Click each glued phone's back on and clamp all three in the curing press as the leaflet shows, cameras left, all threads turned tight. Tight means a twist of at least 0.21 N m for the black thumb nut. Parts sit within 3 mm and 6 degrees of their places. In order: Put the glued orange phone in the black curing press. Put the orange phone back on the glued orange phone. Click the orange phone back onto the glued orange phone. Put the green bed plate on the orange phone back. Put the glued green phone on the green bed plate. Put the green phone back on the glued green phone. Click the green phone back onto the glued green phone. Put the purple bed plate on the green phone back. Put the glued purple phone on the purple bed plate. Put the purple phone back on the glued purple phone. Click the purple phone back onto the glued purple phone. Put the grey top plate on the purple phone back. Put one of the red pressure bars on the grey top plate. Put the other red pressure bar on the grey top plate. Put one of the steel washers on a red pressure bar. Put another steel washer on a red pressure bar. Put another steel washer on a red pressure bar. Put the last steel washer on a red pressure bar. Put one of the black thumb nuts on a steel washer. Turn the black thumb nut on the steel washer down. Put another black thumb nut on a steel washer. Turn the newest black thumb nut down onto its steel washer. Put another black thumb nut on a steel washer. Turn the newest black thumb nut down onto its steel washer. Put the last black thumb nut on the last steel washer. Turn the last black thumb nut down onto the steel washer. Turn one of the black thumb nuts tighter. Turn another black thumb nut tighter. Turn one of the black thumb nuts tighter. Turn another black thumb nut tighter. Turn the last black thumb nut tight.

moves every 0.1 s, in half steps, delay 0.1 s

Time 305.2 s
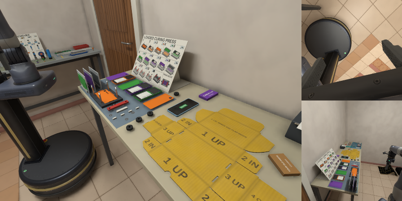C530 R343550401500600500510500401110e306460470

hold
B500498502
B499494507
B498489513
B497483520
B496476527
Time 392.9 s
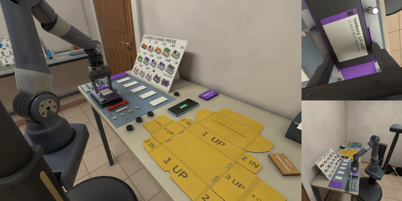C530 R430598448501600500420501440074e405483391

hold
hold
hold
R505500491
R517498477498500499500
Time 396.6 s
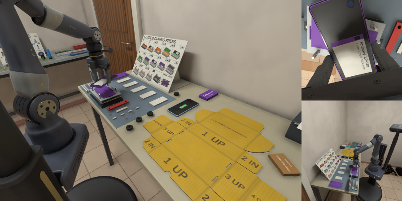C530 R434583443501600500591500460074e400480380

R497498503500418500500
R497500503500418500500
R496512505500420500500
R497528503500430500500
R499548502500458500500
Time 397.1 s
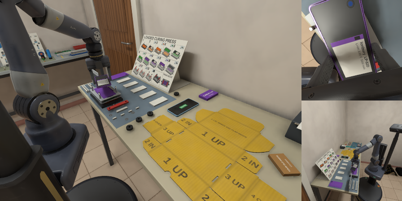C530 R433584445500600500590500543074e401481382

R500560500500484500500
R500540500
hold
hold
R500498500
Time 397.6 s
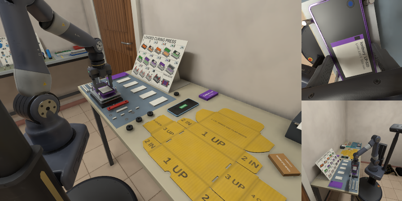C530 R432595445500600500580500560074e404482388

R500500500
R500508500
R501516498
R501518498
R500512500
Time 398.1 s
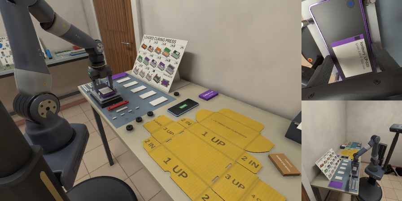C530 R433597445500600500580500559074e404482389

R500506500
R500500500
hold
hold
R500500500500500500510
R500500500500500500508
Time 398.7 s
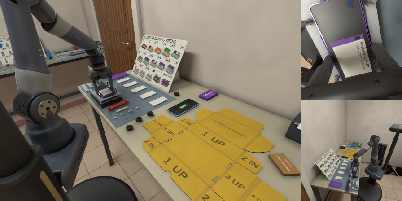C530 R433599445500600500580500559074e405483390

hold
hold
R501476498
R501434498
R499406507502504501500
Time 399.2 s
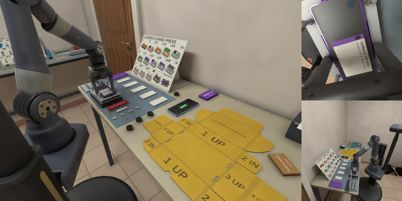C530 R433598445500600500580500559082e405482389

R499404523500512500500
R500422550500526500500
R501452577500542500500
R501482595500552500500
R500504602500558500500
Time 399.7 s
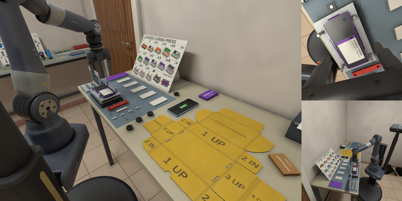C530 R433576455501600500590499543082e402481385

R500516602502558501500
R500520602502558501500
R501520601500556500500
R500518599500556500500
R500518599503558500500
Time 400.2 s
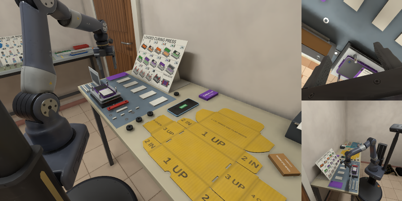C530 R433579483500600500600500491082e408490409

R500518602503558500500
R500518599502556501500
R500520597502554501500
R501528592501552498500
R500540584501548498500
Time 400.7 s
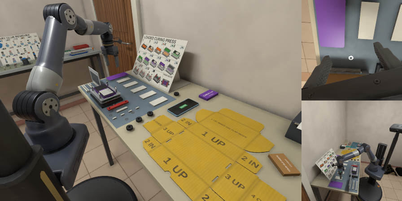C530 R433584510500600500581500441082e412506432

R500554565503538500500
R501568543503524500500
R500558521503512500500
R501528508
R500504500
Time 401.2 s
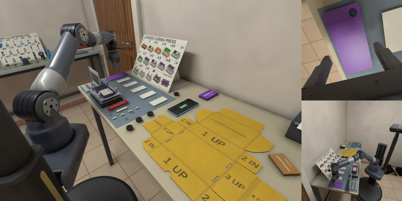C530 R434599526501600500560500420082e413524446

R500498497500500500500
hold
hold
R500522497
R501542496
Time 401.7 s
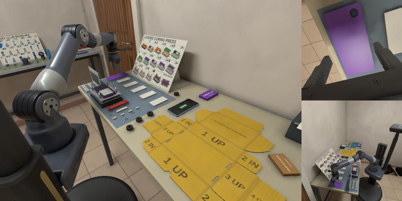C530 R434599526501600500559500419082e413524446

R501542496
R500528497
R500516497
hold
hold
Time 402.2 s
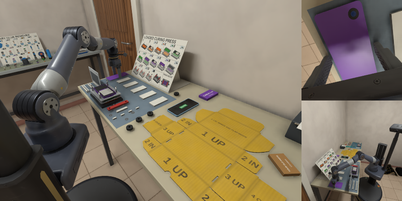C530 R434609526501600500559500419082e414527447

R500498500500500500497
hold
R500498497500500500497
hold
R500498497500500500497
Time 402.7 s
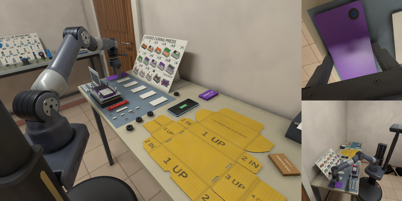C530 R434609526501600500559500419076e414527447

hold
R500498500500500500497
hold
R500498497500500500497
R500498497
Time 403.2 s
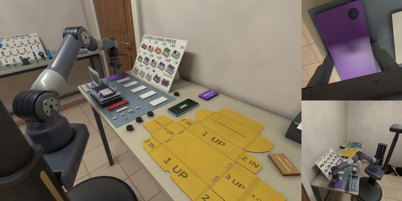C530 R434608526501600500559500419073e414527447

hold
hold
R500454497
R500410497
R501392490502494501500
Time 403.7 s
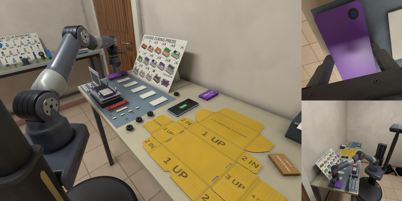C530 R434602526501600500559500419073e414526447

R499398476500486500500
R499412452500474500500
R497428429500460500500
R498452409500450500500
R497474398500444500500
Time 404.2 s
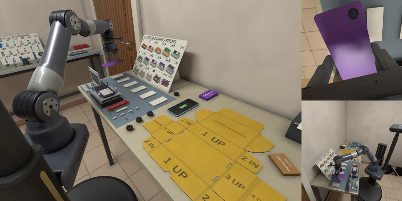C530 R433580516500600501574500432073e412510435

R498484394500440500500
R498486394498438499500
R497488395498440499500
R497490395497440500500
R498490394499440502500
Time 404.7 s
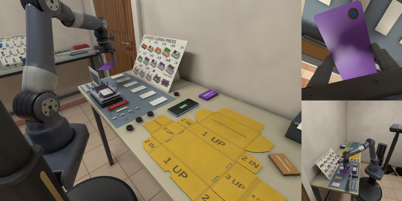C530 R432575486501600501599499487073e408491412

R497490392500438500500
R498492394498440499500
R497498401498442499500
R498518412499448502500
R498538425499456502500
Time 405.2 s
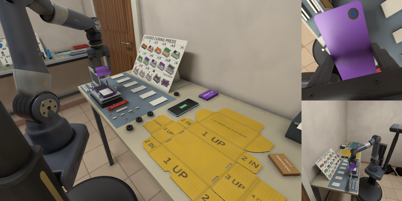C530 R431575458500600501591499542073e402482388

R500556448498470499500
R499566470498482499500
R500572487
R501566496500498500500
R501540498
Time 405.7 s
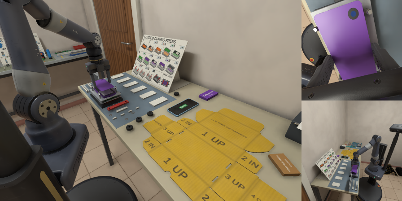C530 R430591448500600500580500560073e402481386

R500510500
hold
hold
R500508500
R501516498
R501516498
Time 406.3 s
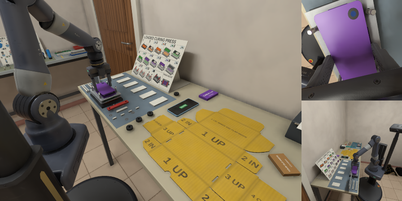C530 R430595448500600500580500560073e404482389

R500510500
hold
hold
R500500500500500500509
hold
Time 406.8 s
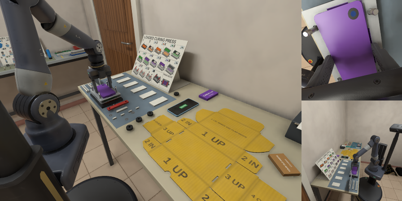C530 R431598448500600500580500560073e405483391

hold
hold
hold
R500492500
R500484500502500501474
hold
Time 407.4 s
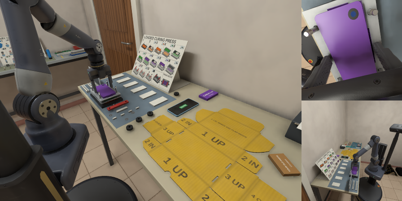C530 R430597448500600500580500560081e404483391

R501496498500500500500
hold
hold
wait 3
R500500500
R500506500
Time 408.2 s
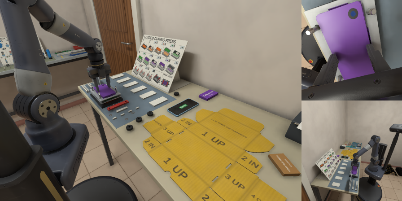C530 R431596448500600501580500560056e404482390

R500514500
R500518500
R500518500
R500526500
R500532500
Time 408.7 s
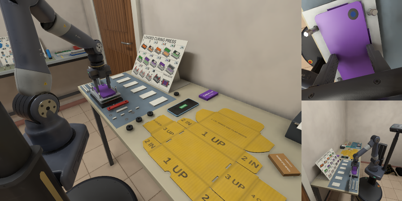C530 R431597448500600501580499560056e405483391

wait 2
R500536500
R500542500
hold
R502502504
hold
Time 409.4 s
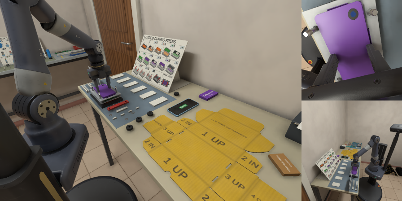C530 R431597448500600501580499560056e405483391

hold
hold
hold
R500502494
R498504493
R498508493
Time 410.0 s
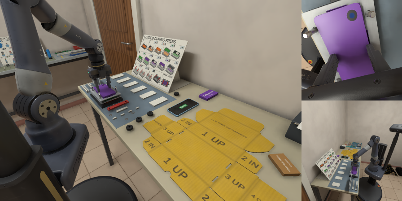C530 R431597449500600501580500560056e405483391

R500516494
R500522494
R498528496
R498536496
R498542496
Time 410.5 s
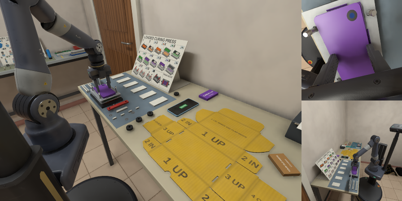C530 R431597448500600501580499560056e405483391

hold
R500502503500500500500
hold
R502504501
hold
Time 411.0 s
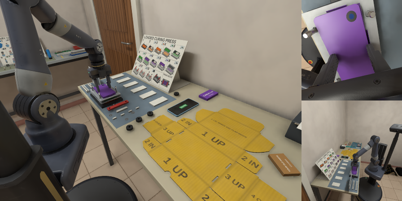C530 R431597449500600501580500560056e405483391

hold
R501500498
R501498498500500500526
hold
R500498500
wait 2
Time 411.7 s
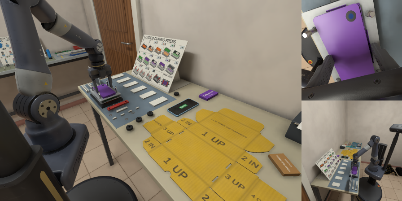C530 R431597448500600501580500560078e405483391

hold
hold
R500502494
R498504490498500499500
R498504493
R500506497
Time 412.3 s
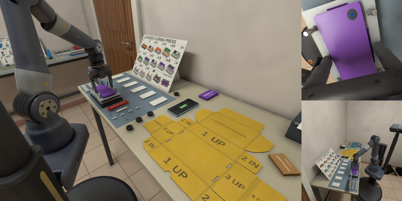C530 R431597447500600501580499560082e404483390

hold
R500502500
hold
R500500500500500500497
hold
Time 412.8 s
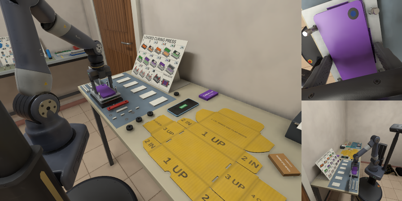C530 R430598447500600500580499560082e405483391

R500500500500500500497
hold
R501500498500500500497
R501500498
R501500498500500500497
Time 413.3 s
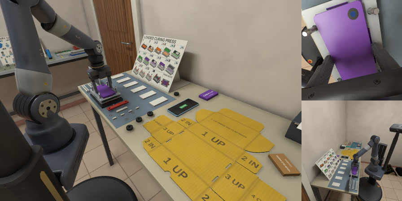C530 R431598447500600500580499560074e405483391

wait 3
R500482500
R500464500
R505456504
R512460508
R523474517
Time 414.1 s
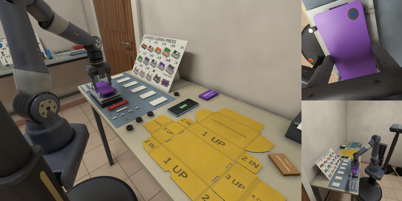C530 R431592448501600500580499560074e403482387

R529488522
R521496515
hold
hold
hold
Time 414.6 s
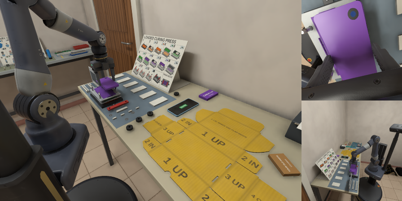C530 R436589451500600500580500560074e405482389

R485502487
R471506478500502500500
R474516481
R485526487
R494532495
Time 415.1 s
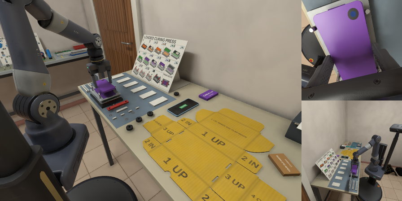C530 R431591448501600500581499559074e403482387

R498530499
R501524498
R501514498
R500508500
hold
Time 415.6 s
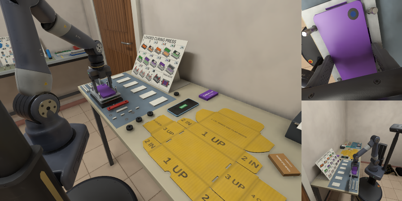C530 R431598447500600500581500559074e405483391

hold
R500500500500500500506
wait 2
R501500498
hold
R500498500
R498494499
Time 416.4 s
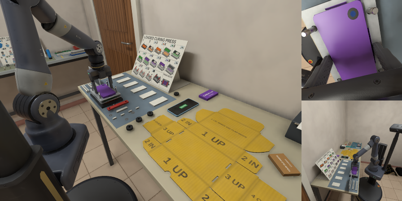C530 R431598447500600500581500559080e405483391

hold
hold
hold
R502500501
R502502501500500500497
hold
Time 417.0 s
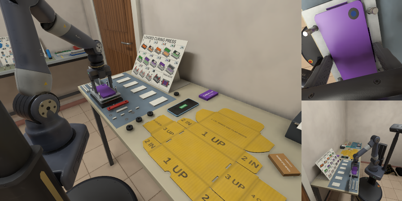C530 R431597447500600500581500559080e404483391

R501500498500500500497
hold
R500498500500500500497
hold
R500498500500500500497
hold
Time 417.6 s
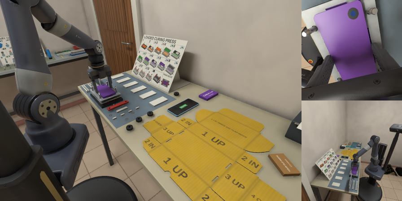C530 R431598447500600500581500559074e405483391

hold
R500478500
R500460500
R504456508
R510464519
R518476534
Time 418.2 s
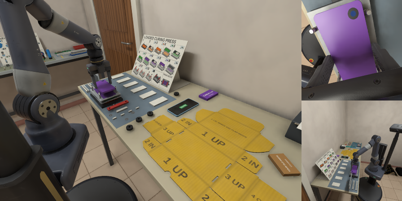C530 R431590449501600500581500559074e403482388

R525486545
R528494544
R530502533
R528504532512502489497
hold
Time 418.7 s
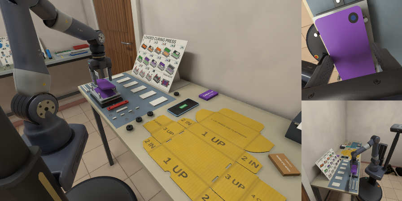C530 R431587451496600495580507560076e405483392

hold
R529504527512502489497
hold
R529506525512500486497
hold
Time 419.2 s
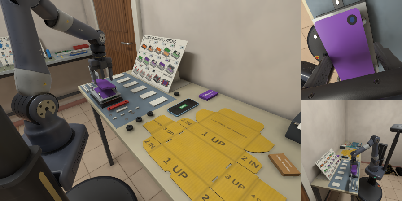C530 R431587452495600495580507559084e406483393

hold
hold
hold
R528504523510502488507
hold
R526504522510500488507
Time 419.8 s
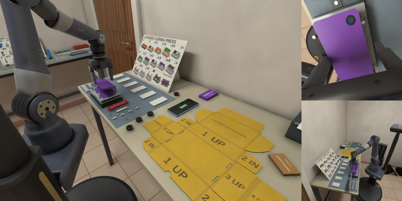C530 R431588452495600496581506559086e405483392

hold
R526502522509500489507
hold
R524504521509502489507
hold
